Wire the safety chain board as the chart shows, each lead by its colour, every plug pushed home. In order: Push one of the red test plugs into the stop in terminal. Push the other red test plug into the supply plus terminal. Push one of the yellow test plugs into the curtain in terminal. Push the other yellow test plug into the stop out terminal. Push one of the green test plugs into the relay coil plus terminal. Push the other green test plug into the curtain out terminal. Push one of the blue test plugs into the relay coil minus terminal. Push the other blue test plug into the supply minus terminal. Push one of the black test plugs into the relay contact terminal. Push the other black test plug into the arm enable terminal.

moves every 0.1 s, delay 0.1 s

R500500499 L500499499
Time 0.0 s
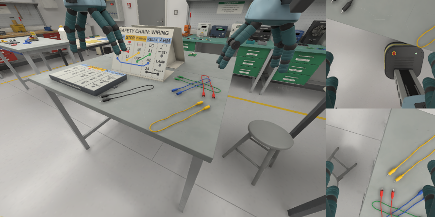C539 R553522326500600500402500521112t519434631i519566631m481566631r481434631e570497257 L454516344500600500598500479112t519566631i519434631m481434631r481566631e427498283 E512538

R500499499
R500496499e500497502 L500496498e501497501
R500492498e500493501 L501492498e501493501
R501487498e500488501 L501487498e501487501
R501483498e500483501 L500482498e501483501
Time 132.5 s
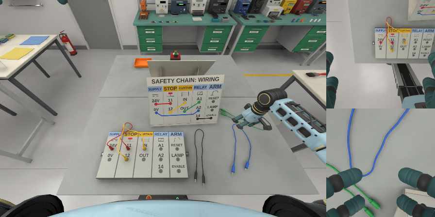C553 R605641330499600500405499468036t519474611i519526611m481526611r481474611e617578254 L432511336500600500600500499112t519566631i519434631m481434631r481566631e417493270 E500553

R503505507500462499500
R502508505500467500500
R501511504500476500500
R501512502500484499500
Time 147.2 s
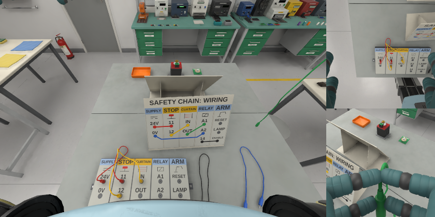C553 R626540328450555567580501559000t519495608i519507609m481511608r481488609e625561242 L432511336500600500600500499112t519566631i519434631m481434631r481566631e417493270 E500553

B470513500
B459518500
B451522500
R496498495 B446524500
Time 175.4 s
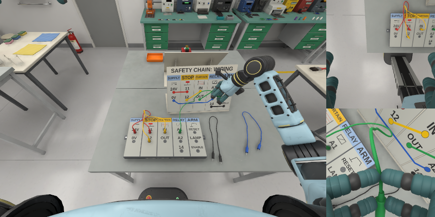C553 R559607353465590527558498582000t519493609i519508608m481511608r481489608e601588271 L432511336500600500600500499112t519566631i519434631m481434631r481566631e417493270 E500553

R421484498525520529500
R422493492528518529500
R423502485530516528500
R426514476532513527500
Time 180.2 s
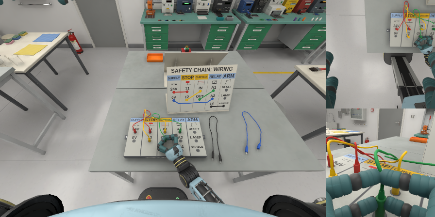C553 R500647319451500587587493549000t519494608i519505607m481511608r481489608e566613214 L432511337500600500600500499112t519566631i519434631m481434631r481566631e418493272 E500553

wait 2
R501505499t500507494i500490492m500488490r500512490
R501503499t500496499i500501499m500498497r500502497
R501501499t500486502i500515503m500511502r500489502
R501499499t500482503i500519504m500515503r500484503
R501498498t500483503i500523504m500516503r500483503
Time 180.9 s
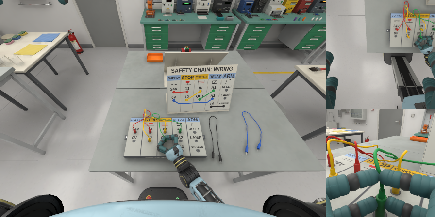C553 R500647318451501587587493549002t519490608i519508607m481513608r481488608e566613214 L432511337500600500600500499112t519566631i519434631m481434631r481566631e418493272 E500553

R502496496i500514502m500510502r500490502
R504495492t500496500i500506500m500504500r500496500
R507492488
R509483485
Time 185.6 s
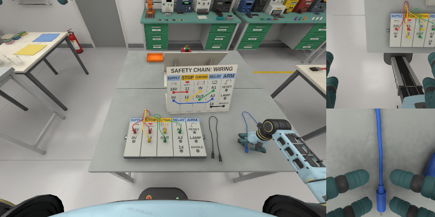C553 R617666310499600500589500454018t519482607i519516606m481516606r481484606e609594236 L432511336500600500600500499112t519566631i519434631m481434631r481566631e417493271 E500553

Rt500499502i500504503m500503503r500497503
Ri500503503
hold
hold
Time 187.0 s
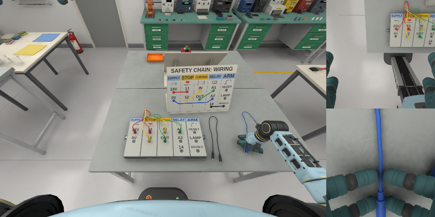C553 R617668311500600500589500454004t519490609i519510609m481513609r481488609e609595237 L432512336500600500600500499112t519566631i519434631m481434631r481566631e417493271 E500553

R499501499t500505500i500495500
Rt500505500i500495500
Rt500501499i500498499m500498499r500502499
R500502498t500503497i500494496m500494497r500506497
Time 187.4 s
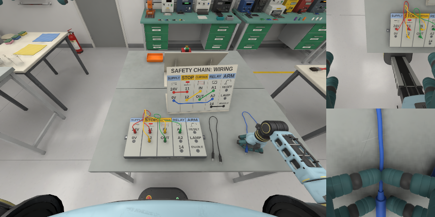C553 R617668311500600500589500454000t519494610i519508610m481514609r481486609e609595237 L432512336500600500600500499112t519566631i519434631m481434631r481566631e417493271 E500553

Rt500505495i500491493m500490495r500510495
Rt500506495i500490493m500491494r500510494
hold
Ri500491494m500492495r500508495
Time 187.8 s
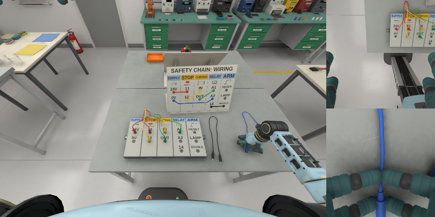C553 R617668310500600500589500454000t519494609i519507609m481512608r481488608e609595236 L432512336500600500600500499112t519566631i519434631m481434631r481566631e417493271 E500553

hold
hold
R500494500t500507495i500490493m500491494r500509494
R501488501
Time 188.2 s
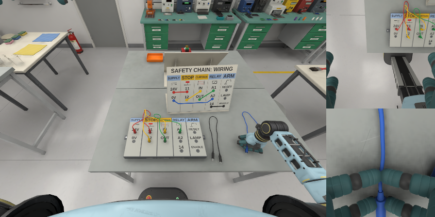C553 R617668310500600500589500454000t519494609i519507609m481512608r481489608e609595236 L432512336500600500600500499112t519566631i519434631m481434631r481566631e417493271 E500553

R502482502501499499500r500510493
R501477503502497498500
R500460507506493497500
R498443512510489495500
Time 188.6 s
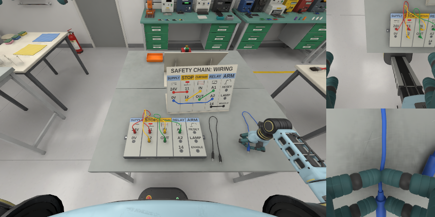C553 R617663311501600502590500456000t519494609i519507609m481511608r481489608e610593236 L432511336500600500600500499112t519566631i519434631m481434631r481566631e417493270 E500553

R491434518516483494500
R483434522522478493500
R474441523526474494500
R468448523529473495500
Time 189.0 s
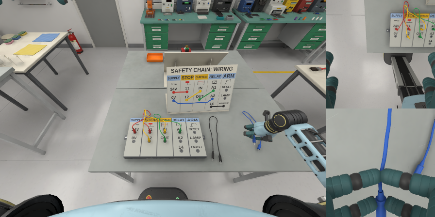C553 R615642318506598521596500474000t519494609i519507609m481511608r481489608e614588231 L432511336500600500600500499112t519566631i519434631m481434631r481566631e417493271 E500553

R462454521530473497500
R459458518531473499500
R454460515533474501500e485509470
R449461511534475504500
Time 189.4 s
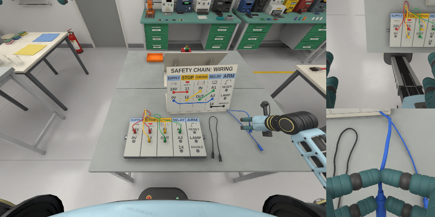C553 R603628326498585552600500504000t519494609i519507609m481511608r481489608e612588222 L432511336500600500600500499112t519566631i519434631m481434631r481566631e417493271 E500553

R443463507535477507500
R438466504535480509500
R431473501536483511500
R426481498536487512500e470515473
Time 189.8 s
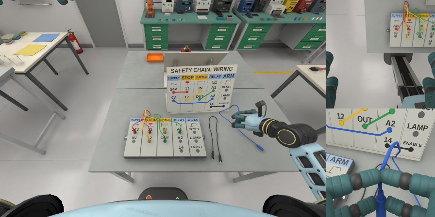C553 R584616330477560577596500529000t519494609i519507609m481511608r481489608e606592213 L432512336500600500600500499112t519566631i519434631m481434631r481566631e417493271 E500553

R422493494534491513500e467515476
R421505491532496513500e468515481
R422517488528501512500
R424527485524506510500
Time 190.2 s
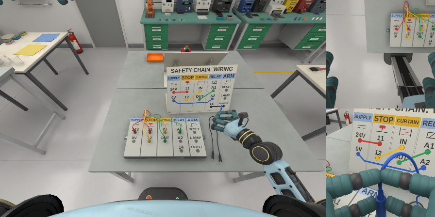C553 R559614329463524590592500538000t519494609i519507609m481511608r481489608e595598205 L432512336500600500600500499112t519566631i519434631m481434631r481566631e417493271 E500553

R427537483518511507500
R431543481513514505500
R438544481508515503500
R447541482504514501500
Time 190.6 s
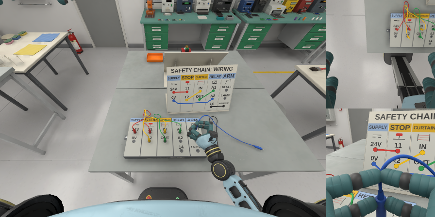C553 R537625325474503597597500526000t519494609i519507609m481511608r481489608e580604202 L432512336500600500600500499112t519566631i519434631m481434631r481566631e417493271 E500553

R460533485502512500500
R471524489500509500500
R483514493
hold
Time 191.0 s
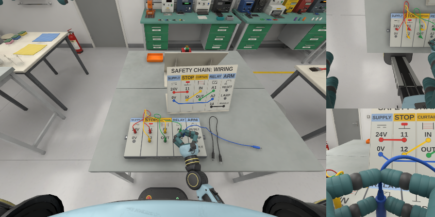C553 R524636321487500599599500513000t519494609i519507609m481511608r481489608e565608202 L432512336500600500600500499112t519566631i519434631m481434631r481566631e418493271 E500553

hold
R500501499
hold
hold
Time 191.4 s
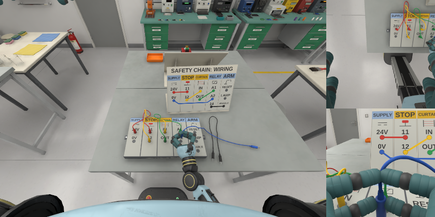C553 R523637320488501599599500512000t519494609i519507609m481511608r481489608e562608202 L432512336500600500600500499112t519566631i519434631m481434631r481566631e417493271 E500553

hold
hold
hold
hold
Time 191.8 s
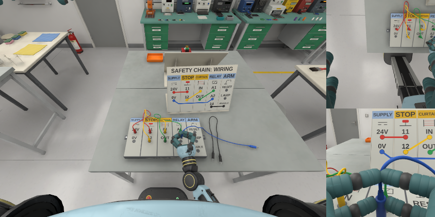C553 R523637320488501599599500512000t519494609i519507609m481511608r481489608e562608202 L432512336500600500600500499112t519566631i519434631m481434631r481566631e417493271 E500553

hold
hold
hold
hold
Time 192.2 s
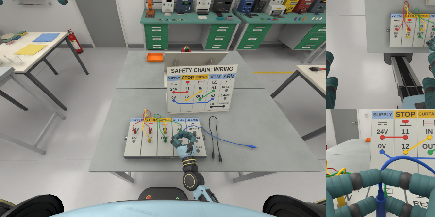C553 R523637320488501599599500512000t519494609i519507609m481511608r481489608e562608202 L432512336500600500600500499112t519566631i519434631m481434631r481566631e417493271 E500553

hold
R501505497
R502510496501500501500t500509493i500486488m500487490r500513490
R502513495t500510492i500485487m500486489r500515489
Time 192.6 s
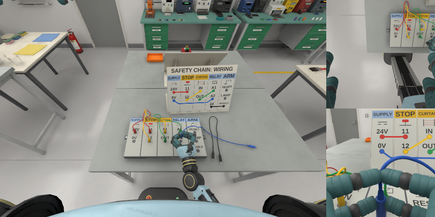C553 R523638320488501599599500512000t519494608i519507609m481511608r481489608e562608202 L432512336500600500600500499112t519566631i519434631m481434631r481566631e417493271 E500553

R502513495m500485488r500515488
R502512496
R501510497
R501508498
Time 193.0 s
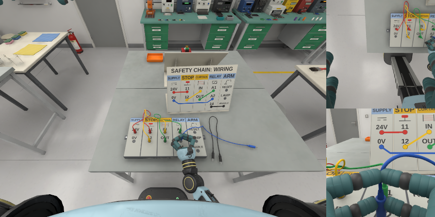C553 R523642319488500599599501512000t519495608i519507609m481511608r481489608e564609204 L432512336500600500600500499112t519566631i519434631m481434631r481566631e417493271 E500553

R500507499
R500506499
R500505499
R501505499
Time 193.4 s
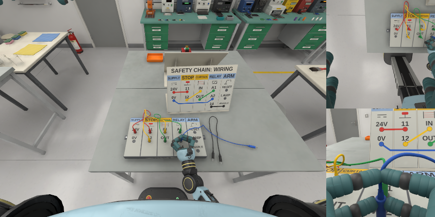C553 R523644319488500599599501512000t519495608i519507609m481511608r481489608e565610205 L432512336500600500600500499112t519566631i519434631m481434631r481566631e417493271 E500553

R501506499
R501507499
R501509499
R501509499
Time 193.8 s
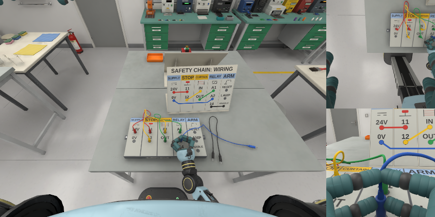C553 R523646319488500599599501512000t519495608i519507609m481511608r481489608e565610206 L432512337500600500600500499112t519566631i519434631m481434631r481566631e418493271 E500553

R501510499500500500500
R501510499
R501509500
hold
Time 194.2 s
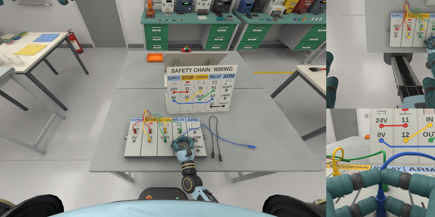C553 R523648319489499599599501511000t519495608i519507609m481511608r481489608e565611208 L432512337500600500600500499112t519566631i519434631m481434631r481566631e418493272 E500553

R501507499
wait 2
R501504499t500509492m500486489r500514489
R501502499t500503496i500492492m500492493r500508493
R501500500t500489501i500507500m500505500r500495500
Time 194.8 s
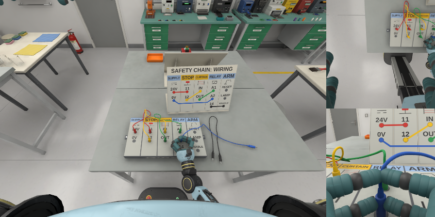C553 R523648319489500599599501511000t519495608i519507609m481511608r481489608e565611208 L432512337500600500600500499112t519566631i519434631m481434631r481566631e418493272 E500553

R501499499t500484502i500518502m500514503r500485503
R501498498t500480503i500521503m500516503r500484503
R501496496i500516502m500514503r500486503
R501495491m500507501r500494501
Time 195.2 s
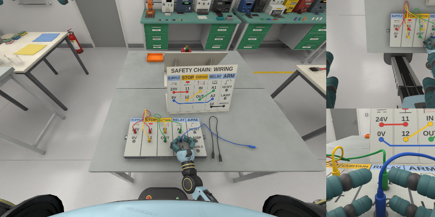C553 R523648318488500599599501512022t519481610i519519610m481520610r481479610e565611207 L432512337500600500600500499112t519566631i519434631m481434631r481566631e418493271 E500553

R502492486t500498500i500503500m500502500
R503483482
R506475481500500500500
R520471484495498500500
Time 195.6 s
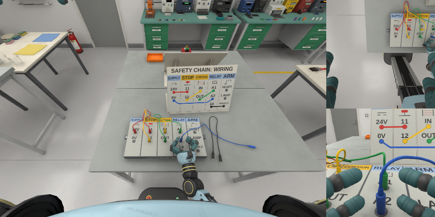C553 R524645315488500599599501512037t519474611i519526611m481526611r481473611e566609203 L432512336500600500600500499112t519566631i519434631m481434631r481566631e417493271 E500553

R538473489488496499500
R558485497480493497500
R572498504474489494500
R579507508470484492500e515490493
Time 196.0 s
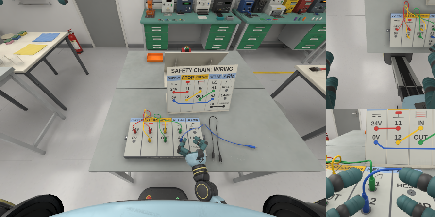C553 R534638311485512598599501515037t519474611i519526611m481526611r481473611e570601193 L432512337501600500600499499112t519566631i519434631m481434631r481566631e418493271 E500553

R581510509469479490500e541496513
R581511509468476488500e569493531
R579510510469474486500e584485547
R578508510470473484500e585476557
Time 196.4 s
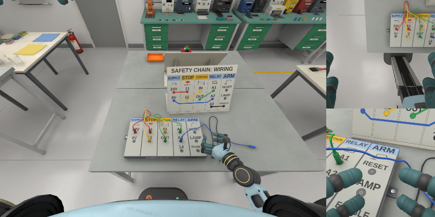C553 R559642314467545583593500536037t519474611i519526611m481526611r481473611e583598195 L432512337501600500600499499112t519566631i519434631m481434631r481566631e418493271 E500553

R576505510472472482500
R573502509474472479500
R571500507475472477500
R568499504477473474500
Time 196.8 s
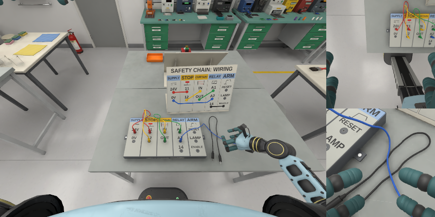C553 R582645316457574552577500564037t519474611i519526611m481526611r481473611e607590213 L432512336500600500600500499112t519566631i519434631m481434631r481566631e417493271 E500553

R566497501478473472500
R563496496480474470500
R559496492482475469500
R549497489486477471500
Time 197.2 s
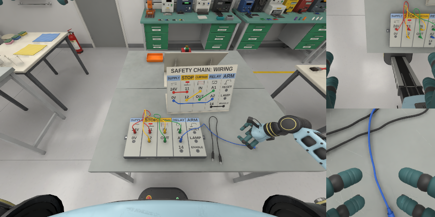C553 R604646316470594519553500584037t519474611i519526611m481526611r481473611e620577231 L432512336500600500600500499112t519566631i519434631m481434631r481566631e417493270 E500553

R537499488489479474500
R523504489493482482500
R513508491496485489500
R506508494498490495500
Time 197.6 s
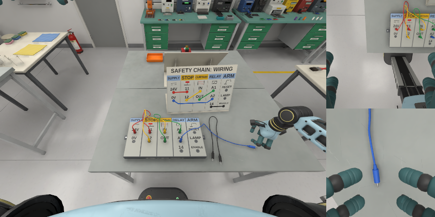C553 R618645313496600502531500595037t519474611i519526611m481526611r481473611e623570238 L432512336500600500600500499112t519566631i519434631m481434631r481566631e417493270 E500553

hold
hold
hold
hold
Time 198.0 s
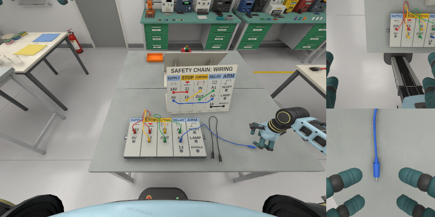C553 R619648312500600500523500597037t519474611i519526611m481526611r481473611e623570238 L432512336500600500600500499112t519566631i519434631m481434631r481566631e417493270 E500553

hold
R498506498t500503498i500497498m500497498r500503498
R497514498
R495524497t500504499i500496499m500496499
R493531496501501500500t500505500i500496500m500495500r500504500
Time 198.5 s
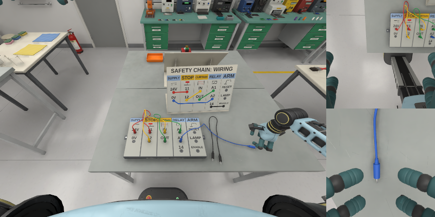C553 R619649312500600499523501597033t519476609i519525610m481525610r481475610e622572239 L432512336500600500600500499112t519566631i519434631m481434631r481566631e417493271 E500553

R493535495t500505500i500495500m500495500r500505500
R493535495t500502500i500498500m500498500r500503500
R495531496t500503498i500495497m500495497r500505497
R496526498t500501500i500499500m500499500r500501500
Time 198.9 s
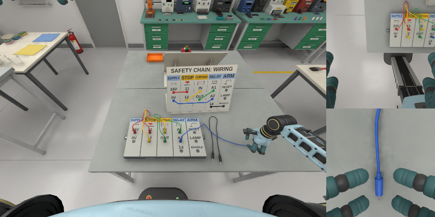C553 R618660310500600500524500597024t519481609i519520609m481520609r481479609e619578239 L432512336500600500600500499112t519566631i519434631m481434631r481566631e417493270 E500553

R498518498t500503499i500496498m500496498r500504498
R499512499t500504498i500494497m500494497r500506497
Rt500499501i500500501m500500501r500500501
R499502499t500498501
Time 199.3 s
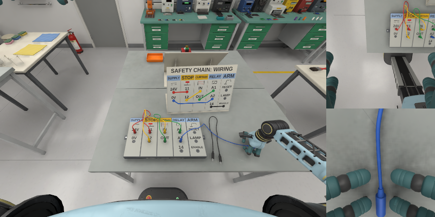C553 R617668310500600500524500597018t519483608i519517607m481517607r481483608e617583239 L432512336500600500600500499112t519566631i519434631m481434631r481566631e417493270 E500553

hold
Rm500502501
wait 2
R499500499t500505500i500495500m500495500r500505500
R499501499
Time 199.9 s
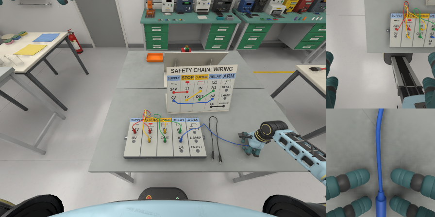C553 R617668310500600500524500597020t519482609i519518609m481518609r481482609e617583239 L432512336500600500600500499112t519566631i519434631m481434631r481566631e417493271 E500553

hold
R500501499t500505500i500495500m500495500r500505500
R500501499t500504501i500495501m500495501r500504501
Rt500504501m500501501r500499501
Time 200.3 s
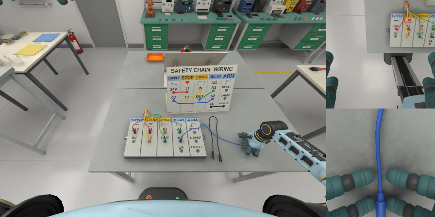C553 R617668310500600500524500597010t519487609i519513609m481513609r481487609e617583239 L432512336500600500600500499112t519566631i519434631m481434631r481566631e417493271 E500553

R500502499t500505500i500495500
Rt500505500i500495500
Rt500505500i500495500m500501500r500499500
Rt500505500i500495500
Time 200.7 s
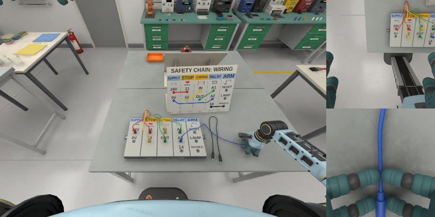C553 R617668310500600500524500597000t519492609i519508609m481513609r481487609e617583240 L432512336500600500600500499112t519566631i519434631m481434631r481566631e417493271 E500553

Rt500501499i500498498m500497499r500503499
R500502498t500503497i500494496m500493497r500507497
Rt500505495i500491493m500490494r500510494
Rt500506495i500490493
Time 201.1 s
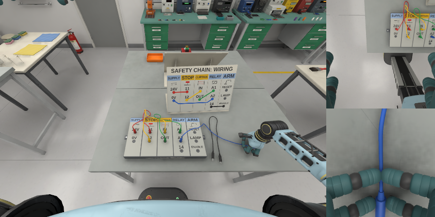C553 R617668311500600500524500597000t519493609i519508609m481512609r481487609e617583240 L432512336500600500600500499112t519566631i519434631m481434631r481566631e417493271 E500553

Rt500506496
Ri500491494
hold
hold
R500493499t500506496i500490493m500491494r500509494
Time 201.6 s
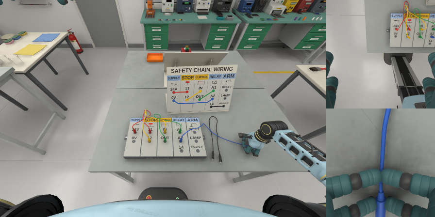C553 R617668310500600500524500597000t519494609i519507609m481512608r481488608e617583239 L432512336500600500600500499112t519566631i519434631m481434631r481566631e417493271 E500553

R499487498
R499481499500501499500t500506495m500490493
R498475499
R496457502500502501500
